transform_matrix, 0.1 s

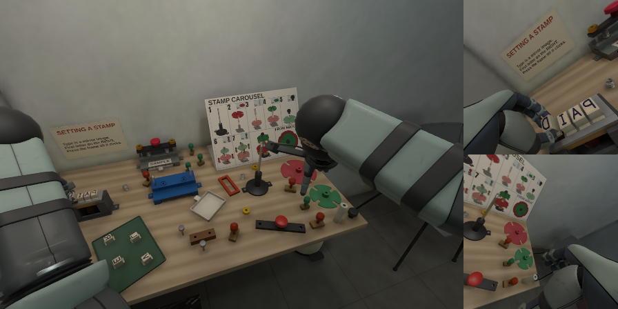R 538 100 1100, 0 0 -100, 100 0 0, 81, tips 13 -10 103, 18 89 104, 3 90 105, -11 90 102. L 225 741 924, 22 3 -97, -40 -91 -12, 14, tips 12 -26 104, 20 -54 106, 5 -52 104, -9 -36 47. Base. Camera 125 52 1474, 65 43 -63, 55 -83 0
right matrix: 0.000 1.000 -0.001 0.538 1.000 0.000 -0.003 0.100 -0.003 -0.001 -1.000 1.100; gripper: 0.081; thumb: 0.013 -0.010 0.103; index: 0.018 0.089 0.104; middle: 0.003 0.090 0.105; ring: -0.011 0.090 0.102
left matrix: 0.887 -0.404 0.222 0.225 -0.421 -0.907 0.029 0.741 0.190 -0.119 -0.975 0.924; gripper: 0.014; thumb: 0.012 -0.026 0.104; index: 0.020 -0.054 0.106; middle: 0.005 -0.052 0.104; ring: -0.009 -0.036 0.047
base: 0.000 0.000 0.000

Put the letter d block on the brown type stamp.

right matrix: 0.000 1.000 -0.001 0.538 1.000 0.000 -0.001 0.100 -0.001 -0.001 -1.000 1.100
left matrix: 0.887 -0.406 0.222 0.224 -0.422 -0.906 0.030 0.740 0.189 -0.121 -0.975 0.918; gripper: 0.001; thumb: 0.015 -0.035 0.102; index: 0.018 -0.043 0.103; middle: 0.005 -0.053 0.104; ring: -0.009 -0.036 0.048
